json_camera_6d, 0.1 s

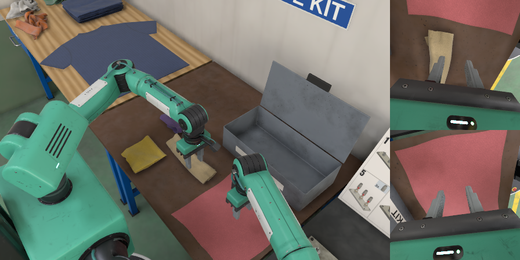R 147 248 1011, 1 71 71, -79 44 -43, 42. L -2 109 1148, 2 70 72, -78 46 -42, 41. Base. Camera 1012, -2 -70 -71
{"right": {"position": [0.147, 0.248, 1.011], "rotation": [0.613, 0.554, -0.563, -0.790, 0.438, -0.429], "gripper": 0.042}, "left": {"position": [-0.002, 0.109, 1.148], "rotation": [0.620, 0.555, -0.554, -0.784, 0.457, -0.420], "gripper": 0.041}, "base": [0.000, 0.000, 0.000]}

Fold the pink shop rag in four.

{"right": {"position": [0.146, 0.248, 1.010], "rotation": [0.614, 0.553, -0.564, -0.789, 0.439, -0.429], "gripper": 0.042}, "left": {"position": [-0.003, 0.109, 1.148], "rotation": [0.620, 0.554, -0.556, -0.784, 0.457, -0.420], "gripper": 0.041}, "base": [0.000, -0.042, 0.000]}
